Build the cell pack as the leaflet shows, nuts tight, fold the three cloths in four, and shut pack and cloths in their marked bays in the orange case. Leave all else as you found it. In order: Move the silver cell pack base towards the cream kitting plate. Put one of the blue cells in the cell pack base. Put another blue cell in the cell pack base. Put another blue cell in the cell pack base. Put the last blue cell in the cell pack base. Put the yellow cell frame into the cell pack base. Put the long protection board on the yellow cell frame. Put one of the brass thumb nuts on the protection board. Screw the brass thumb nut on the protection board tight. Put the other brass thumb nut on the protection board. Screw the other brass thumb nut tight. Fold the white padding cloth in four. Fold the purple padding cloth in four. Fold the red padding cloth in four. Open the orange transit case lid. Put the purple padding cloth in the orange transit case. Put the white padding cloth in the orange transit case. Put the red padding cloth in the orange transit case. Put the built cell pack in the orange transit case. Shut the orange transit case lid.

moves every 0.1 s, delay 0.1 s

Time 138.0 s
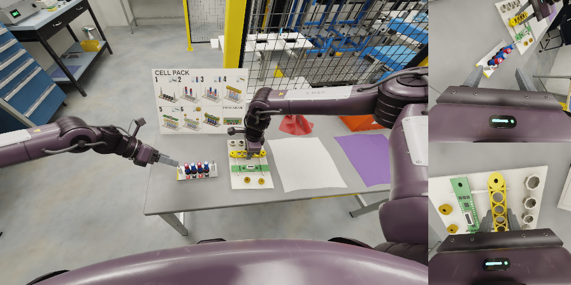C553 R541652347500600500498500600031e592546308 L465629326572569509558448438073e378546261 E494553

L493504498513511495500e498510495
L492504498512511496500e498509497
L493503498513510496500e498508496
L493504498513510496503
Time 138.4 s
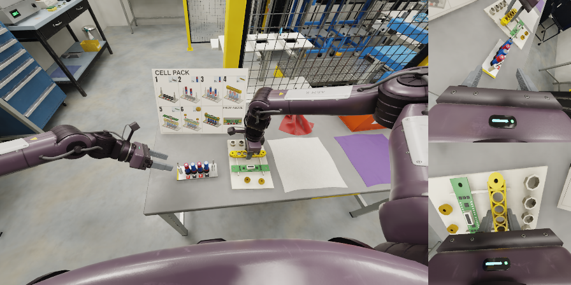C553 R541652347500600500498500600031e592546308 L461631325579561509541460418077e376550257 E494553

L493504498514509496500
L493505499514509496500
L492505498514509496500
L493504498514508496504e500508498
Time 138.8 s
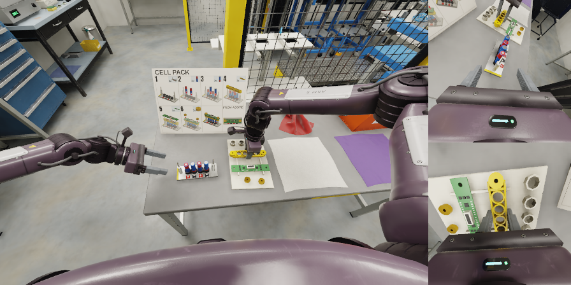C553 R541652348500600500498500600031e592546308 L457633325584554510526477406080e376552255 E494553

L493504498514508496500e500510498
L494505498513508496500e501506504
L497507498511507497500e503504506
L500508499509505498500
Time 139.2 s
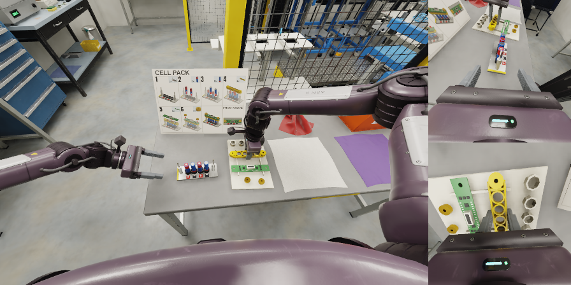C553 R541652348500600500498500600031e592546308 L454636325587548510515493401084e376554255 E494553

L505510499506503499500
L508511500
L510512500
L511513500500500500500
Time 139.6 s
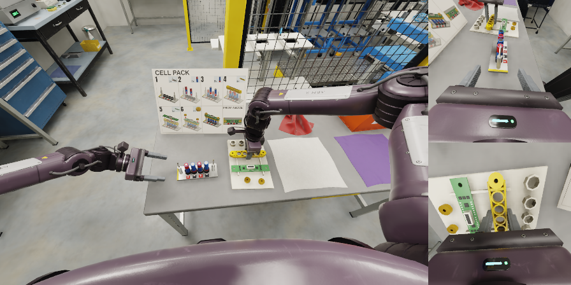C553 R541652348500600500498500600031e592546308 L457642325588546509510500401084e377558258 E494553

L512513500
L512513500
L511513500
L511513500
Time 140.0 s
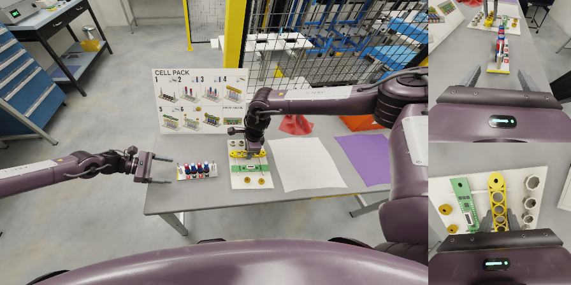C553 R541652347500600500498500600031e592546308 L461647325589546509510500401084e379560262 E494553

L511512500
L509510500
L506507500
L503504499
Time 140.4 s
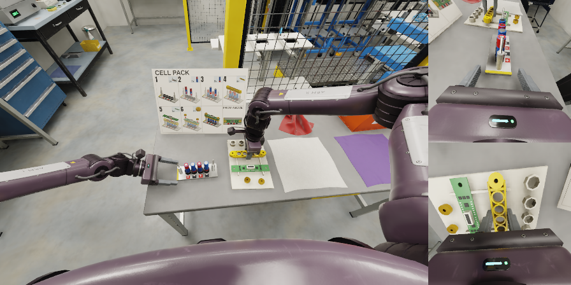C553 R541652347500600500498500600031e592546308 L466652326589546509510500401084e381564265 E494553

L502501499
hold
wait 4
L502499499
hold
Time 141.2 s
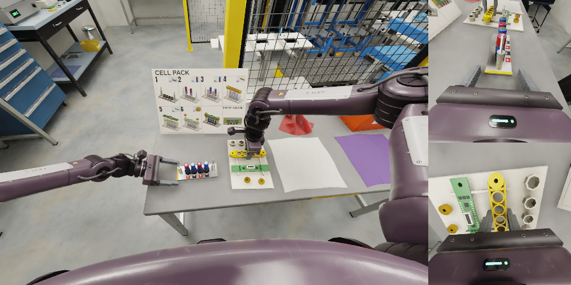C553 R541652347500600500498500600031e592546308 L466653326588546509511500401084e382565266 E494553

hold
hold
R501498499
R501496499
R501493499
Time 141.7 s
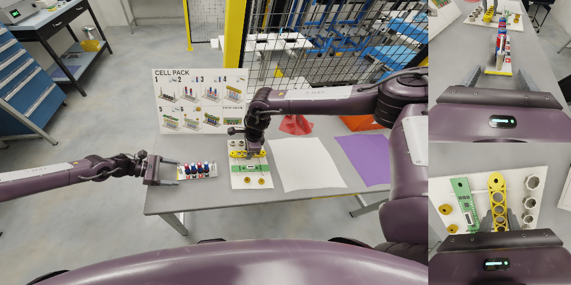C553 R541652347500600500498500600031e592546308 L467653326588546509511500401084e382565266 E494553

R500490499
R499485498
R498481498e497488500
R497476498
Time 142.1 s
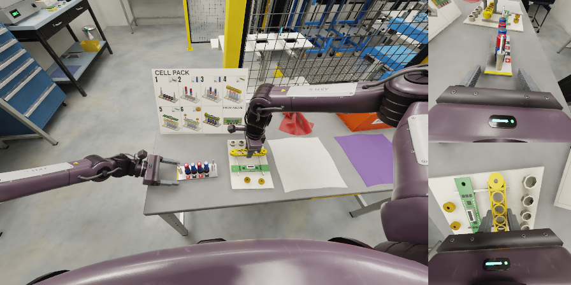C553 R541648347500600500498500600031e593544307 L467653326588546509511500401084e382565266 E494553

R495473497
R494471496
R492470496
R488474494
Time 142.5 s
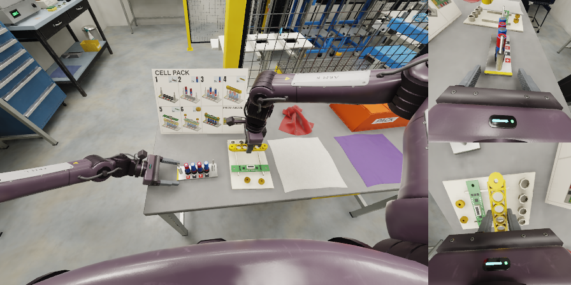C553 R538635346500600500498500600031e594537305 L467653326588546509511500401084e382565266 E494553

R483479492500499500500
R476487490
R470492489500499500500
R466497487500498500500e474497510
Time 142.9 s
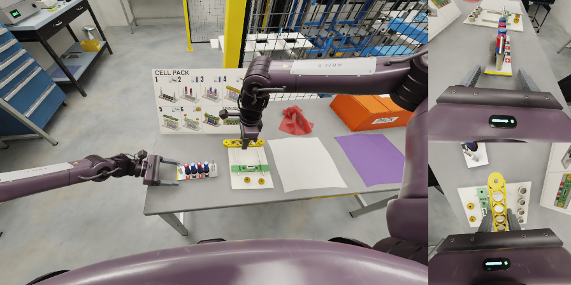C553 R530627344500600500497500600031e590534307 L466653326588546509511500401084e382565266 E494553

R464499486500498500500e469491509
R464499486500498500500e467490508
R464498487e469495507
R464499487500499501500e470501507
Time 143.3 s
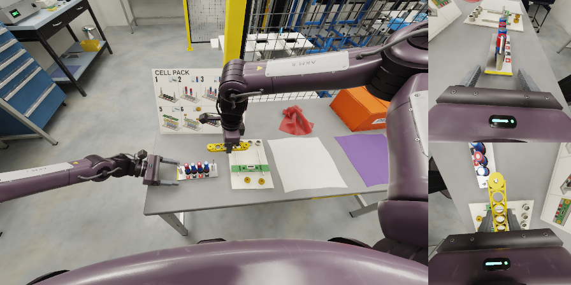C553 R515627338500600500494500600031e578531310 L467653326588546509511500401084e382565266 E494553

R465499486500498501500e469503506
R465499486500498500500e468503505
R465499486500498500500e468502503
R469500488
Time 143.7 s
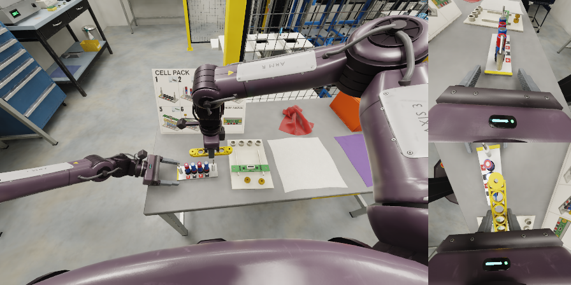C553 R498626333500600500492500600031e565531313 L467653326588546509511500401084e382565266 E494553

R474502490500499501500
R483504492500499501500
R491507495
R497508498
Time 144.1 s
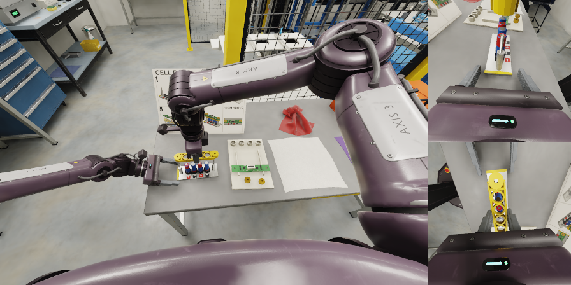C553 R486628329500600500490500600031e554533314 L467653326588546509511500401084e382565266 E494553

R500507499
R501505499
R501503499
hold
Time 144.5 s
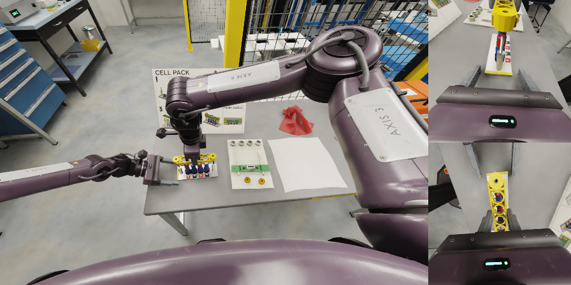C553 R485631328500600500490500600031e553535314 L467653326588546509511500401084e382565266 E494553

hold
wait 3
R503499499
hold
hold
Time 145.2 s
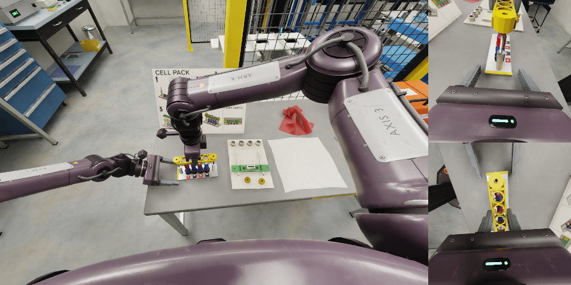C553 R486631328500600500490500600031e554535314 L467653326588546509511500401084e382565266 E494553

hold
R501500499
hold
R502501498
R502502498
R502503499
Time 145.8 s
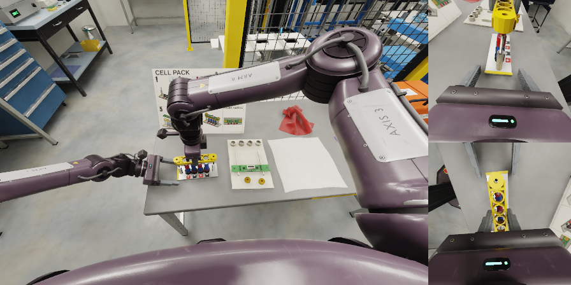C553 R486631328500600500490500600031e554535314 L467653326588546509511500401084e382565266 E494553

R501504499
R501504499
R501504499
R501504499
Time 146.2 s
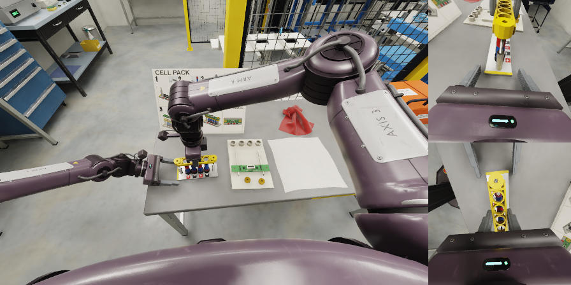C553 R486634328500600500490500600031e554536314 L467653326588546509511500401084e382565266 E494553

R501505499
R502505499
R502505499
R501504499
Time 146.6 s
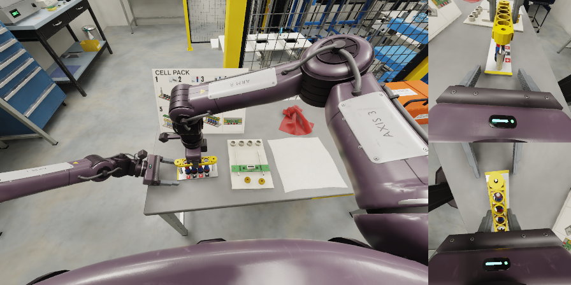C553 R486636328500600500490500600031e553537314 L467653326588546509511500401084e382565266 E494553

R501504499
R501504499
R501505499
R501505499
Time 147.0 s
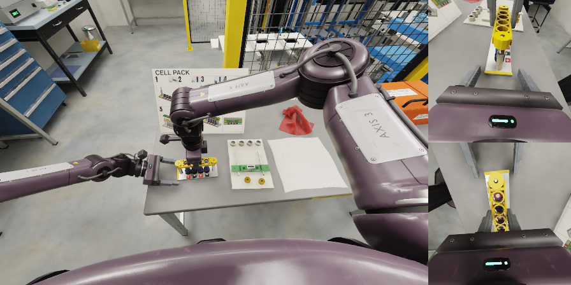C553 R486638328500600500490500600031e553539315 L467653326588546509511500401084e382565266 E494553

R501504498
R501503499
R501503499
R502503499
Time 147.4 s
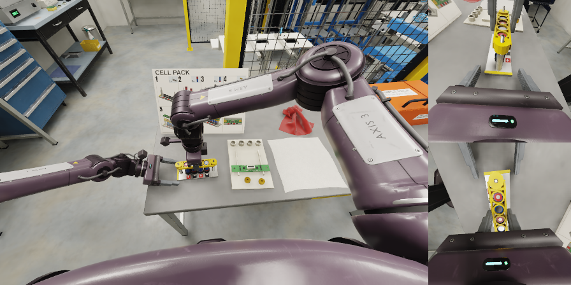C553 R486640328500600500490500600031e553540315 L467653326588546509511500401084e382565266 E494553

R502502499
R501502499
R501502499
hold
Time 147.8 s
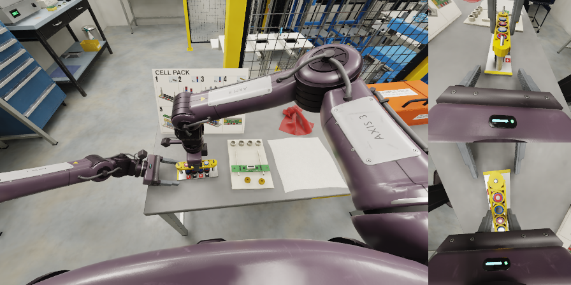C553 R486642328500600500490500600031e553541315 L467653326588546509511500401084e382565266 E494553

R501502499
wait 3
R501503499
R501504499
R501505499
R501506499
